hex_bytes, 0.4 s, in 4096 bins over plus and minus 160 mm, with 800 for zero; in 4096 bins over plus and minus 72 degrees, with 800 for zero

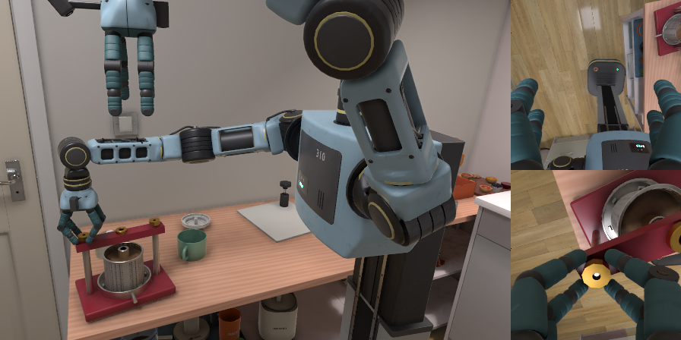R -418 482 839, 0 100 0, 99 0 17, 17, tips 19 -17 131, 19 17 131, -19 17 131, -19 -16 131. L -162 75 508, 0 100 0, -24 0 97, 112, tips 19 66 131, 19 -66 131, -19 -66 131, -19 66 131. Base. Camera 1490, 2 32 95, 100 -5 0

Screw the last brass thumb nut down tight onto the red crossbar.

8028018067FF80080BDC780081A8008007E18008007E7800800826800800800800800800800000800800800800800800800800800800800800800800800
